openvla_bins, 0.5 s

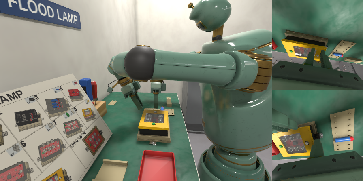R 98 77 761, -1 99 12, 18 -12 98, 0. L 18 71 715, 47 86 21, 16 -32 93, 20. Base. Camera 1137, -3 -96 -27

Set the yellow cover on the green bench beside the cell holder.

123 114 103 92 128 131 93 153 140 65 175 103 172 117 128 128 128
